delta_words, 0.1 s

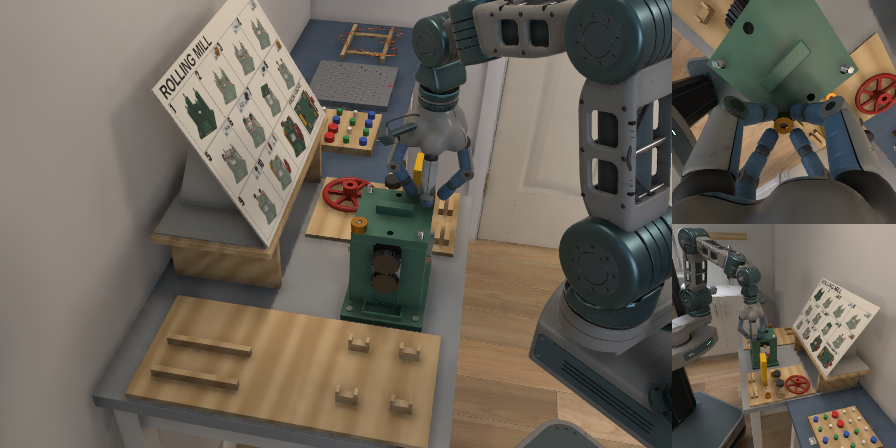R 153 674 912, 0 100 0, 18 0 98, 29, tips 0 -24 157, 24 0 157, 0 24 157, -24 0 157. Base. Camera 849, 0 63 77, 100 0 0

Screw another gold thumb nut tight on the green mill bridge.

R right 0 ccw 30 close 1t500500500i500500500m500499500r500500500 B500500500
